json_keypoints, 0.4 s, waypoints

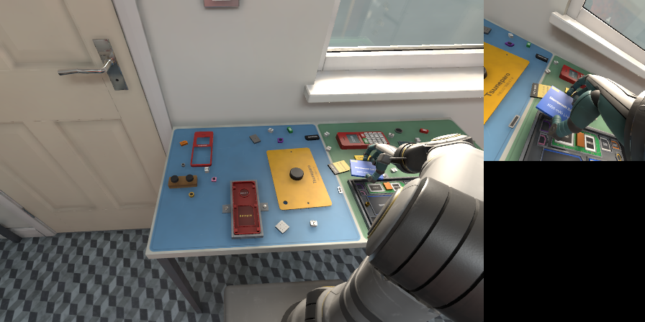R 401 -191 848, 7 28 -96, 97 -26 0, 31, tips 13 10 92, 13 69 92, 6 38 53. Base. Head -3 48. Camera 18 154 1326, 67 -4 -74, -5 -100 0
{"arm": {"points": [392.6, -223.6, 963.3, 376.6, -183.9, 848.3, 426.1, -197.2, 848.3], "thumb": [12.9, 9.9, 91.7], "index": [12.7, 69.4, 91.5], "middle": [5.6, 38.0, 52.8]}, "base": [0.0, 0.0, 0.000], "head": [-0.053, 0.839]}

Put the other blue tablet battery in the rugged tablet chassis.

{"arm": {"points": [316.6, -259.6, 946.3, 299.2, -225.0, 831.3, 335.1, -225.5, 831.3], "thumb": [12.6, 15.9, 90.6], "index": [13.7, 61.5, 89.6], "middle": [5.7, 38.0, 52.7]}, "head": [-0.056, 0.839]}
